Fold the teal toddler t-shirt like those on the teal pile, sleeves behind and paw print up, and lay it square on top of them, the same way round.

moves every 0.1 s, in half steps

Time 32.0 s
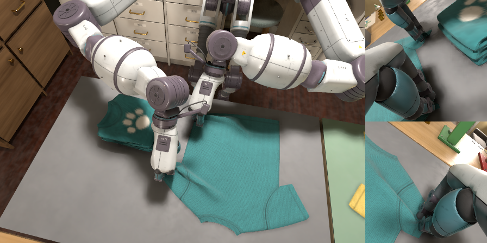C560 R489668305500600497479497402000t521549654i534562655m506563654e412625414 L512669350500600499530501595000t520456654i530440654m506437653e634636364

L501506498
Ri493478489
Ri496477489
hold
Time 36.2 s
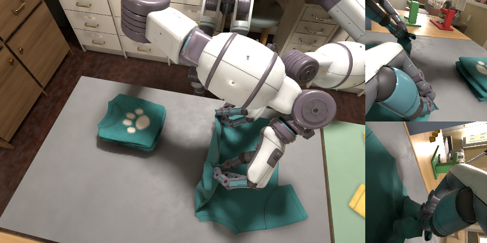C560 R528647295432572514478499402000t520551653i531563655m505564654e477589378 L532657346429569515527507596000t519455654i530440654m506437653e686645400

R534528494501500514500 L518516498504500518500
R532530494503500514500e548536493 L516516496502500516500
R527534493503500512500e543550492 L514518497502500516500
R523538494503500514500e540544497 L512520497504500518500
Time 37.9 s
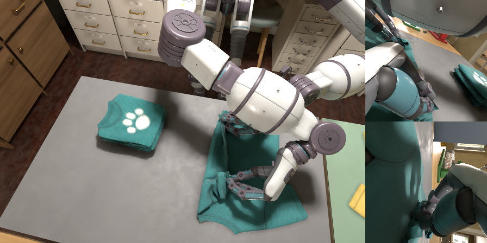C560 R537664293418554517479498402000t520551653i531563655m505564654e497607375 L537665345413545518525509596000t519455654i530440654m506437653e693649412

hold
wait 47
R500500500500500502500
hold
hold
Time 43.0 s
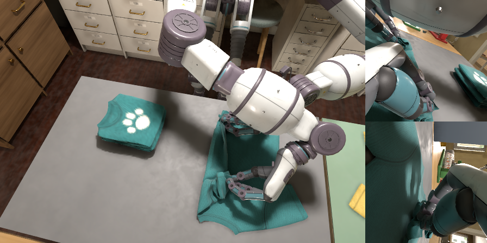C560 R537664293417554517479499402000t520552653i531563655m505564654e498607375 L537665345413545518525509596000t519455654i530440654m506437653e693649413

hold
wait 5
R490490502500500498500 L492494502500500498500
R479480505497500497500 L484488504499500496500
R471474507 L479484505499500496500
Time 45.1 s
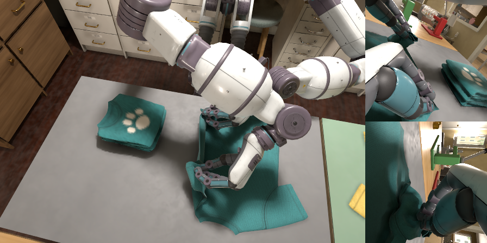C560 R513654299419557516479497402000t520552653i531563655m505564654e475587378 L520663350415550518526509596000t519455654i530440654m506437653e680661405

R468498506 L477508508
R476498504 L483506506
R484500504 L491504504
R498502500 L498504500
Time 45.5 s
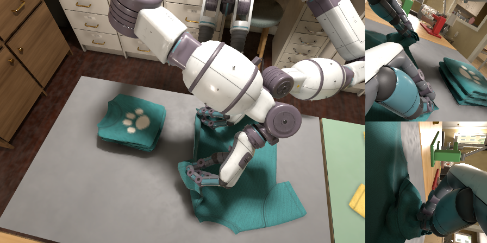C560 R509654300419557516479497402000t520552653i531563655m505564654e470586380 L517664351415550518526509596000t519455654i530440654m506437653e677664404

R508504498 L504504499
R518508496 L510504498500500502500
R525510494500500502500 L514502499
R531514493 L518502496501500504500
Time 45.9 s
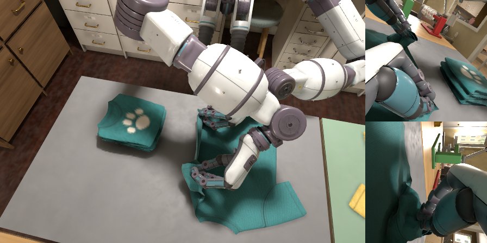C560 R513656298419556516479498402000t520552653i531563655m505564654e473587379 L519665351415549518526509596000t519455654i530440654m506437653e678664405

R533516492 L519502495501500504500
R535516492 L519502495501500504500
R533514492500500502500 L519502495501500504500
R532512494e531524493 L518502496501500504500
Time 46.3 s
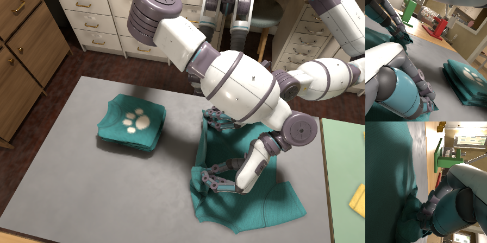C560 R520659297419555517478498402000t520552653i531563655m505564654e481590377 L523665350413546518525509596000t519455654i530440654m506437653e682661407

R528512495e521528495 L516502496501500504500
R525512494500498500500e519526495 L516502496501500504500
R523508492e519528495 L516502496501500504500
R523510494500500502500e520530497 L516502498
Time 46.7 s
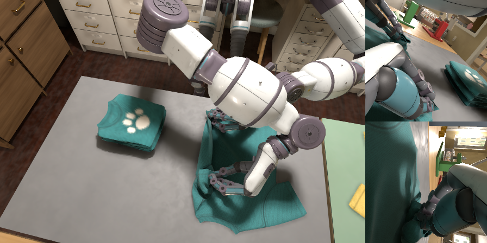C560 R525661296418555517479498402000t520552653i531563655m505564654e485596376 L526665349412544519525509596000t519455654i530440654m506437653e685659410

R526510496e524528496 L516500496501500504500
R525508494e524528496 L516500496
R523510494499498502500e522528497 L516502496501500504500
R521506495e524522496 L514500497
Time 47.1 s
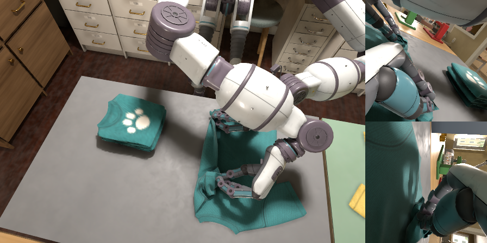C560 R531663294418555516479498402000t520552653i531563655m505564654e490602375 L530665348411542519525509596000t519455654i530440654m506437653e688657411

R520508497500500502500e520522499 L514500497500500502500
R512504497
L504500499
hold
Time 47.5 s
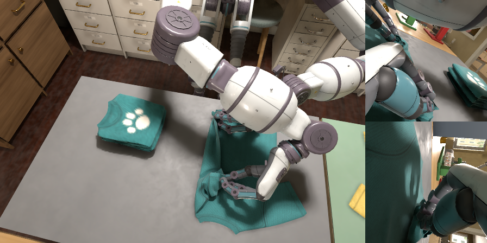C560 R533664294418554517479498402000t520552653i531563655m505564654e493605375 L531665348411541519525509596000t519455654i530440654m506437653e689655412

hold
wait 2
L499500502
hold
hold
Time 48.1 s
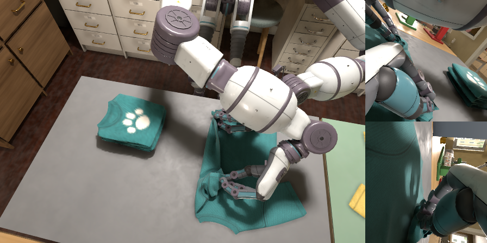C560 R533664294418554517479498402000t520552653i531563655m505564654e493605375 L531665348411541519525509596000t519455654i530440654m506437653e689656412

hold
R502500500t505529487i498479491m502492496 L504500501500498502500t506466486i498518492m501505496
R503500497t503508495i499498498m501506499 L506500501t504486494i499499498m500493499
R505500497t502483500i500518501m501521501 L507500502502500501500t502510499i500478501m500479501
R507500496t503475501i501525501m500517500 L506498501t502520500i500473500m500483500
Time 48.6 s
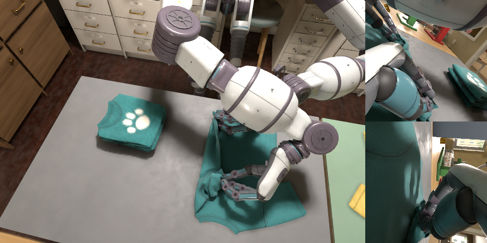C560 R533663293418554517479498402000t518549652i530566656m506571654e494605375 L532665348410540519524509597002t519453652i530434654m506429653e690656413

R507502496500500498500t504474501i500526499m500517500 L508500500t502523501i500474500m500481501
R507500494t501486500i500515498m500510500 L509500502t501513501i500487500
R507500494t500497499i500505499m500506500 L509500502t500503500i500497500m500494501
R509498496 L509500502
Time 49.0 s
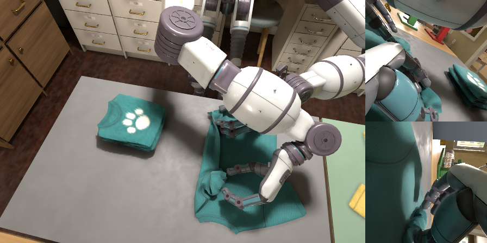C560 R535664292418555517479498402044t522526653i530590654m506589654e496605375 L534665349410540519524508597044t521475654i530410655m506411654e692654414

R509498496i500499500 L509500502
R511498493 L511498502
R513498495500500498500 L510498500
R513496495499500496500 L512498499
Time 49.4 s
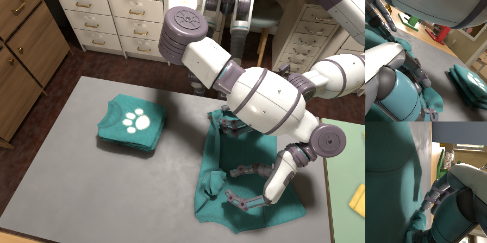C560 R537663291418555517479498402043t522526653i530589655m506589654e499605375 L536665349410540519524509597043t521474653i530411655m506411654e693652415

R513492495499500494500 L516496498500500498500
R515490494498500492500 L520492497499500496500
R519486493500498490500 L522488497498500492500
R519482493499498486500 L524484496497500488500e518454498
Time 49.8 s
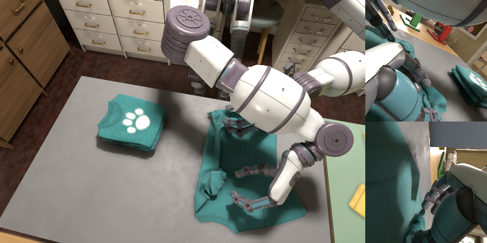C560 R541661290421560516479499402043t522526653i530589655m506589654e500604375 L540663348412543519524508597043t521474653i530411655m506411654e696647416

R519478495498500482500 L528480495498500484500
R516476496497500480500 L528478497498500484500
R512476497497500478500 L526476496498500482500
R505474497497500478500e467496500 L525476494498500482500
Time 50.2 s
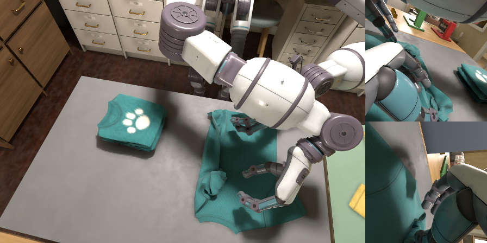C560 R544658289429569515479500402043t522526653i530589654m506589654e497602375 L545660348416551518525507597043t521474653i530411655m506411654e700637415

R500474498497500478500 L523474494496502482500
R496474501495500479500 L522474497495502481500
R496468501494500477500 L522470497495500479500
R494466501494500477500e452480505 L521466495496500476500
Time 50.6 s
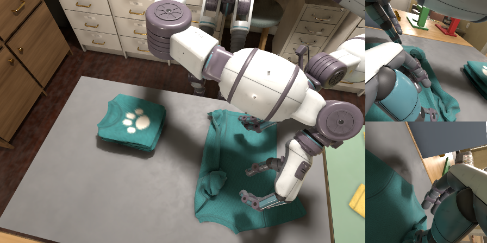C560 R545651289443581512479500402043t522526653i530589654m506589654e488600376 L551654346425564516526507596043t521474653i530411655m506411654e702631415

R494466499494500475500e454470505 L519464495496500476500
R494464501495500472500e447472509 L519462495494502475500
R492462502495500470500 L518460496493502473500
R490460502494502468500 L517456494493500471500
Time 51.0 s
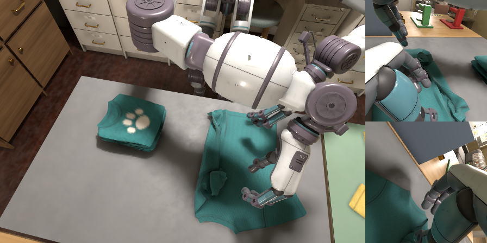C560 R545644289460591508479499402043t522526653i530589654m506589654e477595377 L556647345438577513527505596043t521474653i530411655m506411654e701625411

R488460501494502468500 L516454496494500468500
R486458501494500466500 L516452496494502466500
R484456502494500466500 L516450496494502466500
R484456504494500466500 L513452495492500467500e472470453
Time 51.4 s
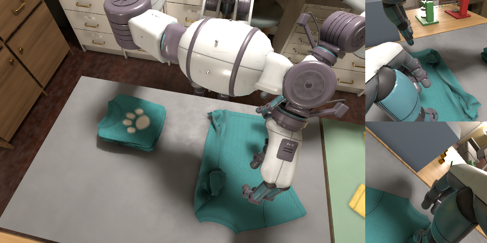C560 R543635289482598504479500402043t522526653i530589654m506589654e465596380 L560637345457590510529503596043t521474653i530411655m506411654e696621404

R490472502495500479500 L509470496495500479500
R496490501
hold
hold
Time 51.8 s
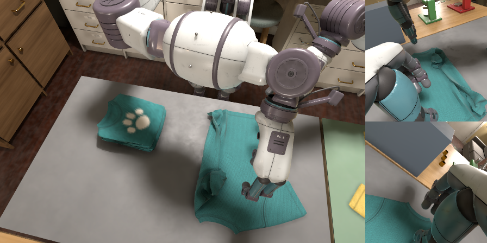C560 R542631289492600501479500402043t522526653i530589654m506589654e459597382 L562634344466594507529503596043t521474653i530411655m506411654e694618400

L500500500
hold
R496498501 L498498500
hold
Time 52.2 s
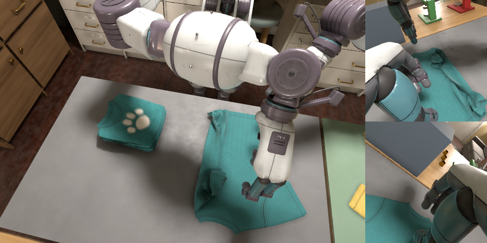C560 R542631290491600502479500402043t522526653i530589654m506589654e459597382 L562634344466594507529503596043t521474653i530411655m506411654e694618400

L498500500
hold
hold
hold
R490506502t500502500i500497500m500497500 L486502503499500496500t500495500i500504500m500503500
